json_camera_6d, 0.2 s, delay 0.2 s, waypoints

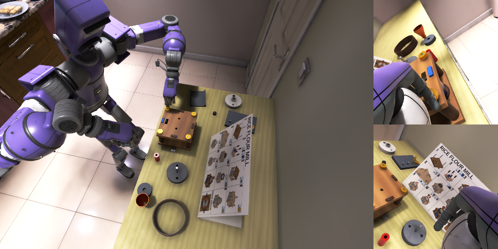R -208 63 702, -2 55 83, 99 -10 8, 28, tips 15 17 124, 15 76 125, 6 44 74, -10 40 66. L -92 -117 1050, -1 55 83, 13 -82 55, 22, tips 15 -19 125, 16 -68 124, 7 -44 74, -10 -40 66. Base. Camera 1786, 1 -55 -83
{"right": {"position": [-0.208, 0.063, 0.702], "rotation": [-0.128, -0.828, 0.546, 0.992, -0.098, 0.084], "gripper": 0.028, "thumb": [0.015, 0.017, 0.124], "index": [0.015, 0.076, 0.125], "middle": [0.006, 0.044, 0.074], "ring": [-0.010, 0.040, 0.066]}, "left": {"position": [-0.092, -0.117, 1.050], "rotation": [-0.992, -0.112, 0.059, 0.126, -0.824, 0.552], "gripper": 0.022, "thumb": [0.015, -0.019, 0.125], "index": [0.016, -0.068, 0.124], "middle": [0.007, -0.044, 0.074], "ring": [-0.010, -0.040, 0.066]}, "base": [0.000, 0.000, 0.000]}

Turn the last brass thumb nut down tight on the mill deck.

{"right": {"position": [-0.208, 0.065, 0.701], "rotation": [-0.128, -0.828, 0.545, 0.992, -0.098, 0.084], "gripper": 0.028, "thumb": [0.015, 0.017, 0.124], "index": [0.015, 0.076, 0.125], "middle": [0.006, 0.044, 0.074], "ring": [-0.010, 0.040, 0.066]}, "left": {"position": [-0.079, -0.102, 1.041], "rotation": [-0.992, -0.115, 0.051, 0.124, -0.828, 0.547], "gripper": 0.024, "thumb": [0.015, -0.019, 0.125], "index": [0.014, -0.075, 0.125], "middle": [0.006, -0.044, 0.073], "ring": [-0.010, -0.040, 0.066]}, "base": [0.000, 0.000, 0.000]}
